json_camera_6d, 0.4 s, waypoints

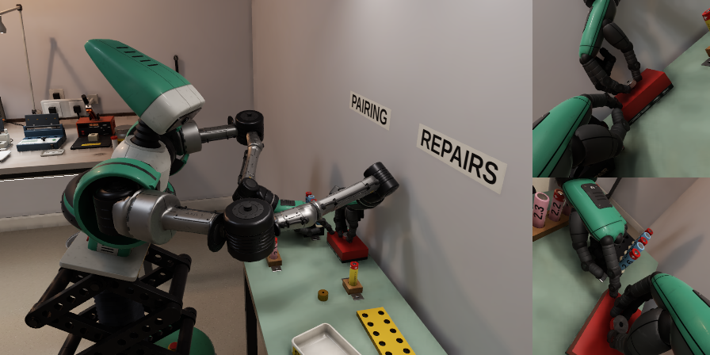R 210 150 1057, 1 93 38, -32 -36 88, 16, tips 15 30 124, 24 59 125, 6 63 125, -10 43 56, -22 42 51. L 120 167 1115, 42 84 35, -91 39 15, 0, tips 33 -78 95, 29 -110 121, 5 -40 64, -10 -38 59, -22 -38 54. Base. Camera 1402, -1 -92 -39
{"right": {"position": [0.210, 0.150, 1.057], "rotation": [-0.948, 0.128, -0.290, -0.317, -0.357, 0.879], "gripper": 0.016, "thumb": [0.015, 0.030, 0.124], "index": [0.024, 0.059, 0.125], "middle": [0.006, 0.063, 0.125], "ring": [-0.010, 0.043, 0.056], "little": [-0.022, 0.042, 0.051]}, "left": {"position": [0.120, 0.167, 1.115], "rotation": [0.013, 0.375, -0.927, -0.909, 0.391, 0.145], "gripper": 0.000, "thumb": [0.033, -0.078, 0.095], "index": [0.029, -0.110, 0.121], "middle": [0.005, -0.040, 0.064], "ring": [-0.010, -0.038, 0.059], "little": [-0.022, -0.038, 0.054]}, "base": [0.000, 0.000, 0.000]}

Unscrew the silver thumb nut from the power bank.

{"right": {"position": [0.212, 0.149, 1.059], "rotation": [-0.983, 0.075, -0.166, -0.182, -0.371, 0.911], "gripper": 0.003, "thumb": [0.015, 0.030, 0.124], "index": [0.024, 0.060, 0.125], "middle": [0.006, 0.064, 0.125], "ring": [-0.010, 0.044, 0.055], "little": [-0.021, 0.041, 0.051]}, "left": {"position": [0.120, 0.173, 1.119], "rotation": [0.013, 0.382, -0.924, -0.920, 0.366, 0.138], "gripper": 0.000, "thumb": [0.033, -0.078, 0.095], "index": [0.028, -0.100, 0.124], "middle": [0.005, -0.041, 0.064], "ring": [-0.010, -0.037, 0.059], "little": [-0.022, -0.038, 0.054]}, "base": [0.000, 0.000, 0.000]}
